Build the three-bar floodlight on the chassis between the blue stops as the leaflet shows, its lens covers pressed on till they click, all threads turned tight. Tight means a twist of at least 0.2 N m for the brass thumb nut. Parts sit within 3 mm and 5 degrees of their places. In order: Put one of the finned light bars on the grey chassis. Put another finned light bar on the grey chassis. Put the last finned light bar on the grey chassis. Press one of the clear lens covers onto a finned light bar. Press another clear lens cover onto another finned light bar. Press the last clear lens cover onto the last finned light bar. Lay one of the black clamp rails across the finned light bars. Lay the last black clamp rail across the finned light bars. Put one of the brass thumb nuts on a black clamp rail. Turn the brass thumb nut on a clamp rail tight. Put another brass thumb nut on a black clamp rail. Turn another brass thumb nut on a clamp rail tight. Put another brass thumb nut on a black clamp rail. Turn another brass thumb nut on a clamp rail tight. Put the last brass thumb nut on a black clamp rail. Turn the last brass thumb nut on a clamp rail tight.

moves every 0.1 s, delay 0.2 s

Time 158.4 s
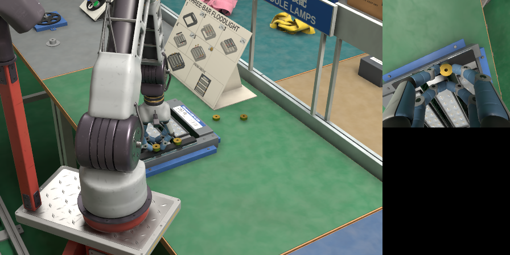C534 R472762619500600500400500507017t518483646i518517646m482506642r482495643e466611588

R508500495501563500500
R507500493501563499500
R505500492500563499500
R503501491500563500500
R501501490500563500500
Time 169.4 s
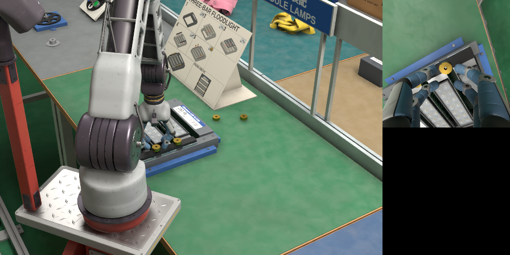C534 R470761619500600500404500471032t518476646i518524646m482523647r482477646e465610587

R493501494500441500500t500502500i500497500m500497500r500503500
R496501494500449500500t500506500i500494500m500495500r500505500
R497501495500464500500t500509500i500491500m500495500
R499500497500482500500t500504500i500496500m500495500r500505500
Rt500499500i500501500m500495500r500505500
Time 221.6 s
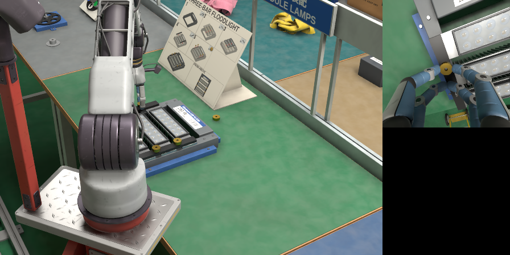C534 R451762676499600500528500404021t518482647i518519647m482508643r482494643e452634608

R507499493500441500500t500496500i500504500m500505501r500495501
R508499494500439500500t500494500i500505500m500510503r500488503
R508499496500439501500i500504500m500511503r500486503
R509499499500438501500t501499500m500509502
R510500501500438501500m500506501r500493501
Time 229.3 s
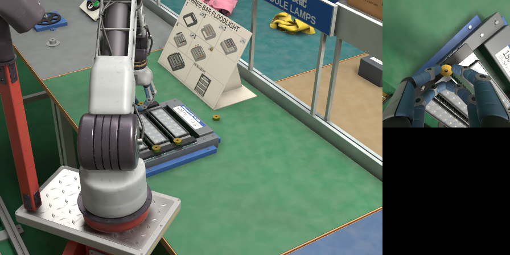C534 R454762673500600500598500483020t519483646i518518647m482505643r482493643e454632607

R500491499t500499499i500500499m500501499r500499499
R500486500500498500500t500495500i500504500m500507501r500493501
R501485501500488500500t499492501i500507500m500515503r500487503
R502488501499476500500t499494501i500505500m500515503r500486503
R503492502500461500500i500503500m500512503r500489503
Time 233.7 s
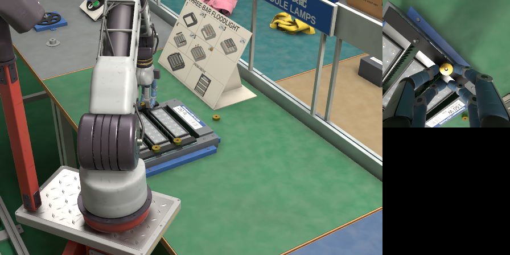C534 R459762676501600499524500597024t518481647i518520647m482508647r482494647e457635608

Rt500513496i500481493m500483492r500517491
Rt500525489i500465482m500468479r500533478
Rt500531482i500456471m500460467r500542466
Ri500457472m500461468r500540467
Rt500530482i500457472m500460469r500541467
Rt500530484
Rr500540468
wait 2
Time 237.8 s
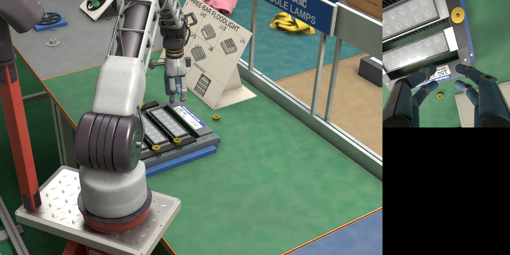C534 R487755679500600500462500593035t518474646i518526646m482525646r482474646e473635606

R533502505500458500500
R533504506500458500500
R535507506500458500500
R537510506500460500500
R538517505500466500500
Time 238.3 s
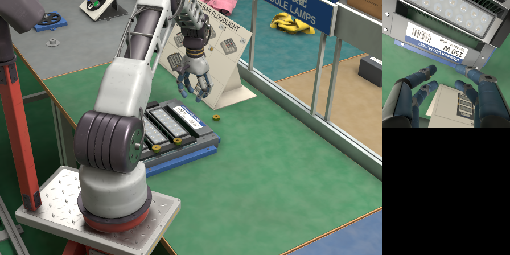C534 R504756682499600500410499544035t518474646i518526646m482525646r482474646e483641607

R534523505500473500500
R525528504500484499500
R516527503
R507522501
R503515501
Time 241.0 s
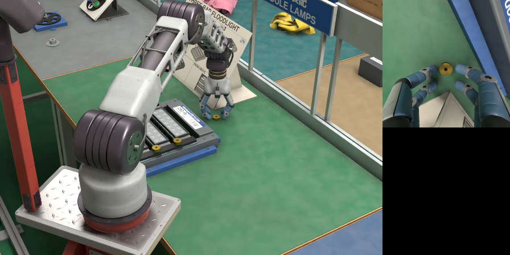C534 R519777685499600500400499499035t518474646i518526646m482525646r482474646e492661612

Rt500501501i500499501m500500501
Rt500504501i500495501m500496501r500504501
R500503500500500500500t500508500i500492500m500493500r500507500
Rt500506500i500489500m500489500r500510500
Rt500506500i500494500m500495500r500505500
Rt500506500i500498500m500495500r500505500
Rt500503499i500496499m500498499r500502499
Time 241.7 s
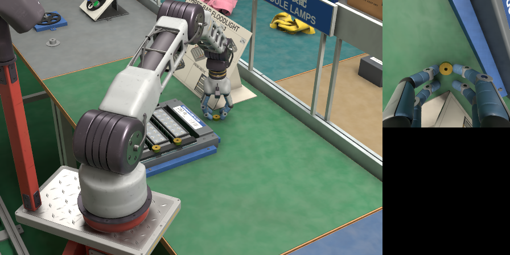C534 R519777685500600500400500499022t518480647i518519647m482517647r482483647e492661612

Rt500506497i500490496m500493497r500507497
R499504499t500508496i500485494m500489495r500511495
Rt500509496i500485495m500490496
Rt500509497
hold
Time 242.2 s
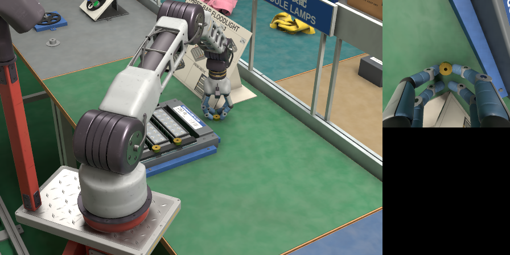C534 R519777685500600500400500499019t518482646i518517646m482507643r482492642e492661613

Rr500502500
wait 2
R500495500t500512496i500483494m500494498r500506498
R500486500t500513495i500483493m500493497r500507497
R500472500501498500500t500514495i500482493m500492497r500508497
R500463500500495500500
R498458499500491500500
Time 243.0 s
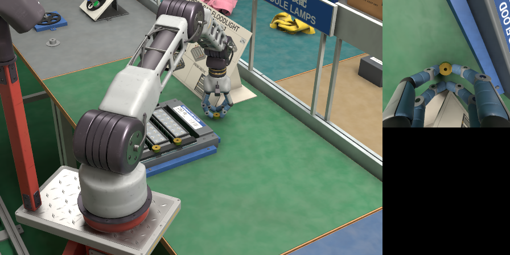C534 R519772685500600500400500499018t518482646i518517646m482506643r482494643e491657611

R494460499500486500500
R481468497500482500500
R466480495499479500500
R451491492499474500500
R442496490500469500500
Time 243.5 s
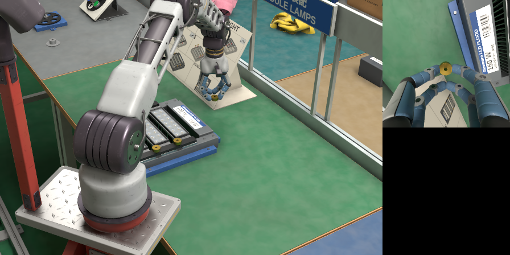C534 R512755683500600500404500474018t518483646i518517646m482506643r482494643e486643607

R437499489500465501500
R436499488500463501500
R436500488500463500500
R436499489500464500500
R436500489500466500500
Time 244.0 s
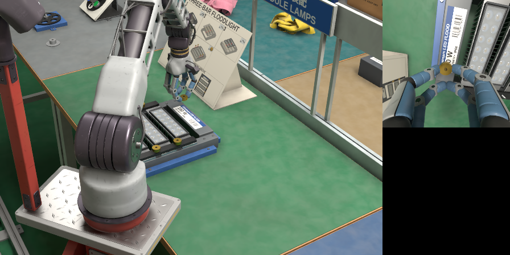C534 R482754678500600501435500424018t518483646i518517646m482506643r482494643e469632606

R437500489499468501500
R437500489499472501500
R440501490500477500500
R445502490500486500500
R453503491
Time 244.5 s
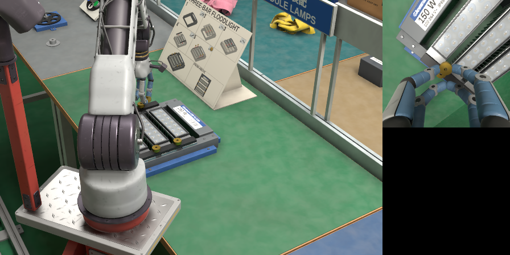C534 R450754673500600500481500402018t518483646i518517646m482506643r482494643e452628604

R462504494500499501500
R470504495
R480505496
R488505497
R495504499
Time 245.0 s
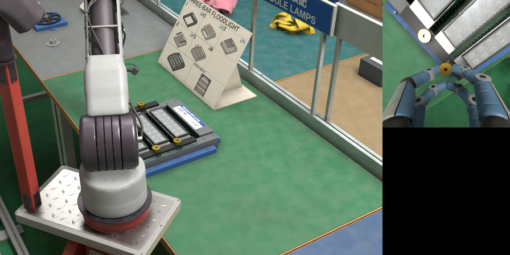C534 R432756669500600500487500401018t518483646i518517646m482506643r482494643e442628603

hold
hold
R500500500
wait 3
R501500500
R503501499
R505501499
R506502499
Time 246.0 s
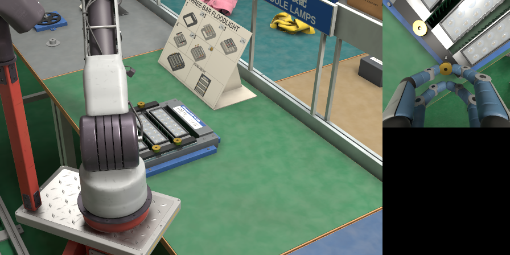C534 R431757669499600500487500401018t518483646i518517646m482506643r482494643e441628603

R506502499
R506503499
R505503499
R503504500
R501505500
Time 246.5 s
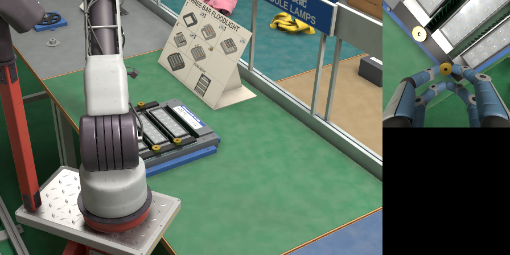C534 R434758669499600500487500401018t518483646i518517646m482506643r482494643e443628604

R501506500
R500506500
R500506500
R500505500
hold
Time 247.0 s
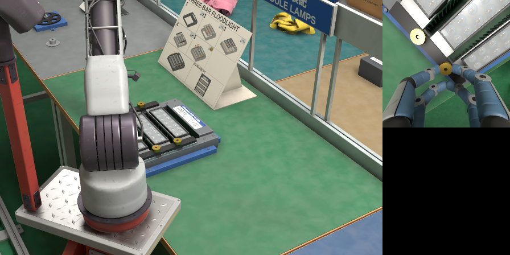C534 R434761668499600500487500401018t518483646i518517646m482506643r482494643e443630605

hold
R500501503500516500500t500516494i500476490m500488494r500512494
R501501505500533500500t500517493i500475489m500487493r500513493
R503502508500549500500
R505502508500558500500
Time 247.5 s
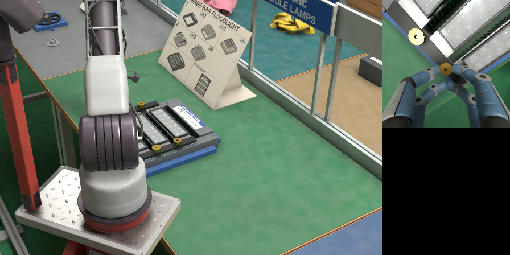C534 R434762669500600500474500404018t518483646i518517646m482505643r482494643e443631605

R507502507500563500500
R509501506500564500500
R510501504500563500500
R510502502500563500500
R510502499500564500500
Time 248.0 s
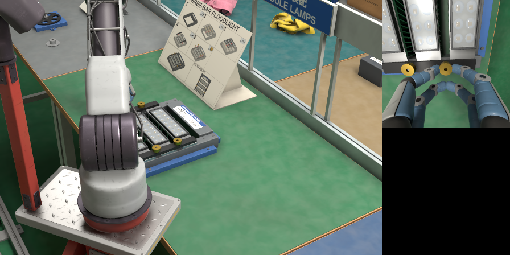C534 R437762672500600500404500470017t518483646i518517646m482505643r482494643e445632607

R510501497500564500500
R509501495500564500500
R508502493500564500500
R506502491500564500500
R504501490500564500500
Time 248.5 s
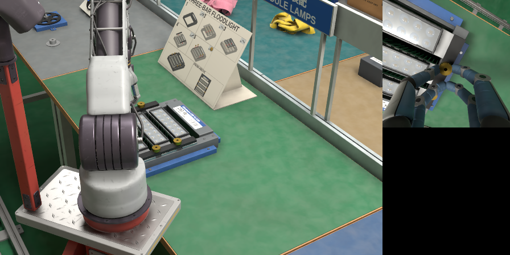C534 R442762671500600500429500571017t518483646i518516646m482505643r482494643e448631606

R502501490500564500500
R499501490500564499500
R497501490500564499500
R495501491500564500500
R493502492500564500500
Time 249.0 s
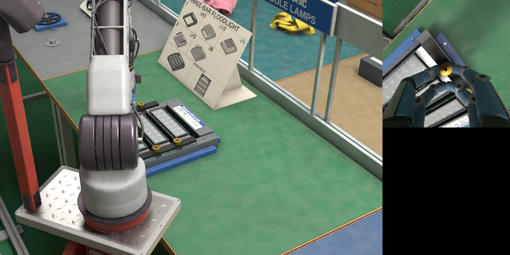C534 R444762667500600500531500595017t518483646i518516646m482505643r482494643e448629604

R491501493500564500500
R490501495500564500500
R490501498500564500500
R489501500499563500500
R489501502499563500500
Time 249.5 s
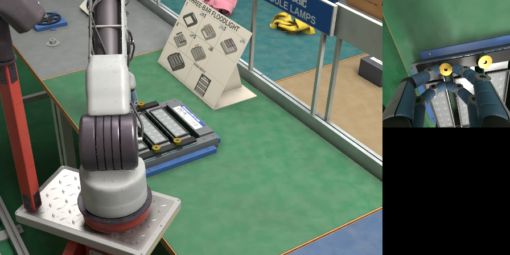C534 R440762663499600501599501516017t518483646i518517646m482505643r482494643e446627603

R490501504500563500500
R492501506500562500500
R494501507500555500500
R495502506499545500500t501513495i499481492m500490495r500510495
R497502504500528500500t500505499i500493498m500497499r500503499
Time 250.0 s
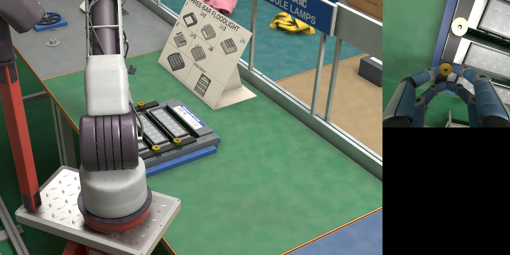C534 R435762665499600501561501421017t518483646i518517646m482505643r482494643e443628604

R499501502500510500500t500499500i500500501m500501500r500499500
R501500498500487500500i500501500
R503500495500468500500t500499500
R505499494500452500500t500499500i500500499m500501500r500499500
R507499494500442500500t500497500i500502500m500503500r500497500
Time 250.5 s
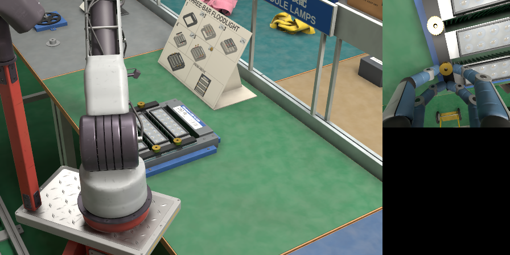C534 R435762666500600500544500410021t518481647i518519647m482507643r482492643e443629604

R509499495500437500500t500494499i500506499m500510501r500490501
R510499496500436500500i500506500m500513503r500488503
R511499498500436500500t500498500i500504500m500512503r500489503
R511499501500436500500i500500501m500508502r500493502
R510499504500436500500i500499500r500496501
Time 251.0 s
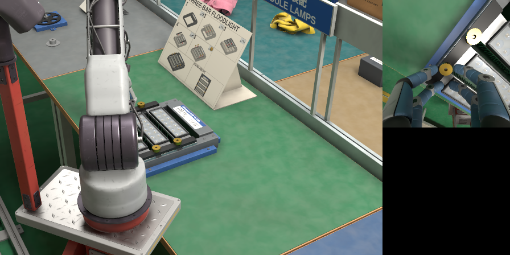C534 R439762663500600500599500489033t518475646i518524646m482517645r482483645e446627603

R509500506500435500500
R508500507500436500500r500498500
R506500508500436500500
R503500510500436500500m500501500r500499500
R501500511500436500500
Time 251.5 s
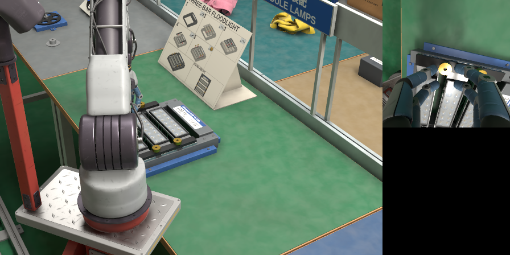C534 R443761665500600501554500584031t518476646i518523646m482523646r482477646e448628604

R499500511500436500500
R497500510500436500500
R495500509500436500500
R493500508500436500500
R491500506500436500500
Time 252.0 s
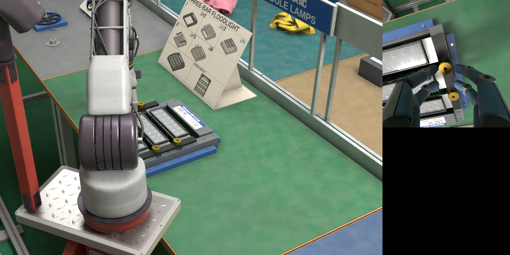C534 R443761671499600500449499586031t518476646i518523646m482523646r482477646e448631606

R490501504500436500500
R490500501500436500500
R490500499500436500500
R490500497500436500500
R491501495500436500500
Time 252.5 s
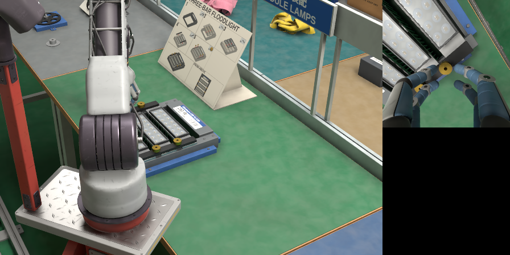C534 R439761673500600500400500493031t518476646i518523646m482523646r482477646e445632607

R492500494500436500500
R494500492500437501500t500501500i500499500m500499500r500501500
R496501492500444501500t500505500i500496500m500496500r500504500
R498501492500455500500t500508500m500492500
R499501495500473500500t500505500i500496500m500496500r500504500
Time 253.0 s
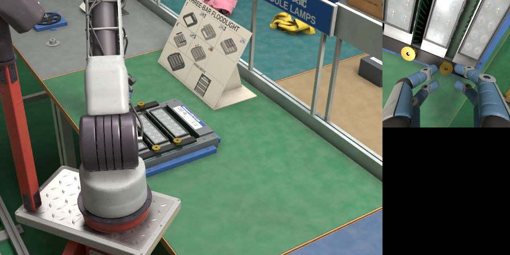C534 R435761670499600500460500408030t518477646i518523646m482523646r482477646e443631606

Rt500505500i500496500m500496500r500504500
Rt500500499i500496500m500496500r500504500
Ri500501500r500504500
Rt500505498i500495498m500496498r500505498
R500500502500509500500t500513496i500486495m500488495r500513495
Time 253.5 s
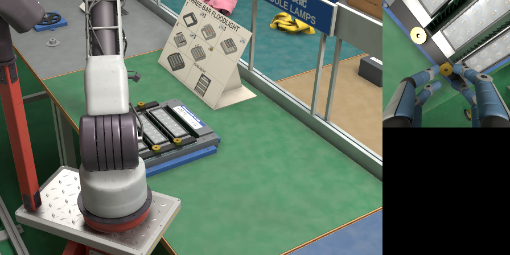C534 R434762668499600500491500400021t518481647i518519647m482516646r482483646e443630605

R501500504500524500500t500518493i500477490m500481490r500520490
R502500506500540500500t500518493i500476490m500482492r500518492
R503500507500553500500t500518493i500475489
R505500507500561500500
R507500506500564499500
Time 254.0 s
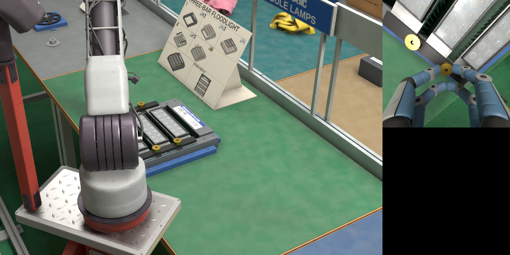C534 R435762670499600500455500411017t518484646i518517646m482505642r482494642e444631606

R509500505500564500500i500477490
R510500503500564500500
R510500500500564500500
R509500498500564500500
R509500496500564500500
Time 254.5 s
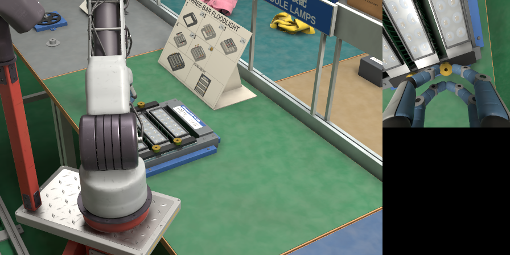C534 R439762672500600501400500499017t518484647i518517646m482505642r482494642e446632607

R508500494500564500500
R506500493500564500500
R504500492500564500500
R502500491500564500500
R500500490500564500500
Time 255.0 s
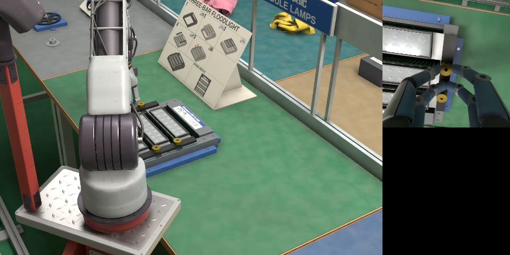C534 R443762670500600500454500589017t518483647i518517646m482505642r482494642e448630606

R498500490500564500500
R496500491500564500500
R494500492500564500500
R492500493500564500500
R491500495500564500500
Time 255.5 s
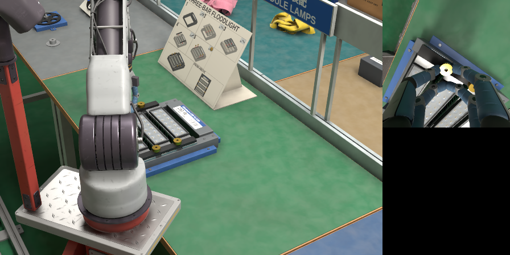C534 R443762665500600500558500581017t518484647i518517646m482505642r482494642e447628604

R490500497500564500500
R490500499500564500500
R490500501500564500500
R490500504500564500500
R491500506500564500500
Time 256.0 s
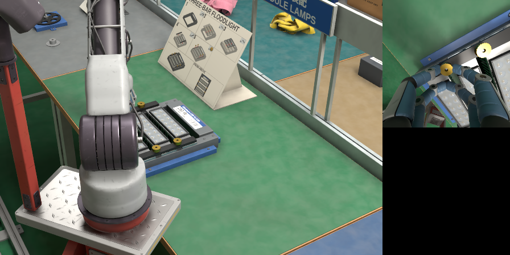C534 R438762663500600500599500485017t518484646i518517646m482505642r482494642e445628603

R493500506500560500500
R495500506500551500500
R497500505500536500500t500509496i499487495m500494497r500506497
R499500503500520500500t500501500i500500501m500499500r500501500
R500500500500499500500t500499500i500501500m500501500r500499500
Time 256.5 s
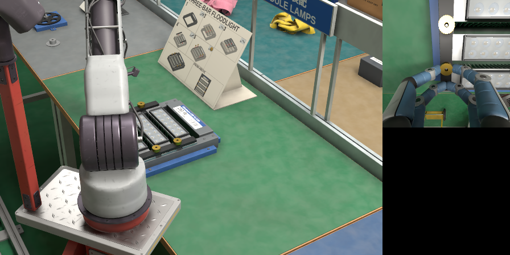C534 R435762666499600500541500409017t518484646i518517646m482505642r482494642e443629604

R502499497500478500500
R503499494500459500500t500499499i500500499m500501499r500499499
R506498493500446500500i500500499m500501500r500499500
R507499494500439500500t500496500i500504500m500505501r500495501
R509499496500436500500t500494500i500506500m500511503r500489503
